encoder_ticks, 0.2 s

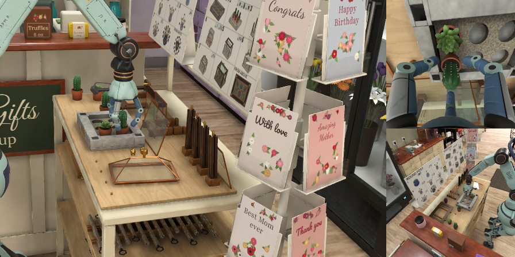R joints -6 19 113 -1 39 -48, 426 47 928, 0 0 -100, 57 82 0, 55, tips 0 -35 147, 31 18 147, -30 18 147. Torso joints 266. Base. Camera 3 -1603 1617, 35 86 -38, 93 -35 7
1979,2270,3337,2033,2488,1497,55,0,-35,147,31,18,147,-30,18,147,266,0,0,2048

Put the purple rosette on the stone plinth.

1978,2235,3321,2034,2538,1496,56,0,-36,146,31,18,147,-31,18,147,266,0,0,2048
